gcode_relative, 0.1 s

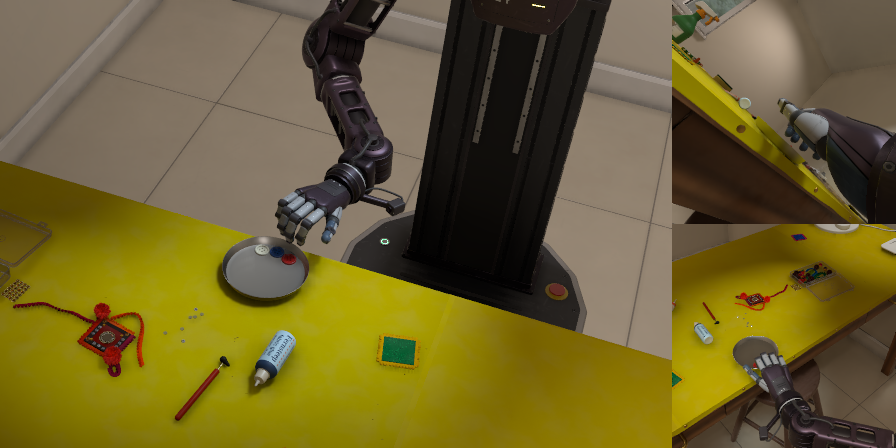R 513 -195 -1, 72 -25 -65, 63 -14 76, 0, tips 54 81 67, 19 67 88, 4 71 93, -11 66 89, -26 58 76. Camera 1629 145 1128, -71 -18 -68, -32 94 8

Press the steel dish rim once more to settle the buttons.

G91 G1 X0.2 Y0.1 Z-1.6
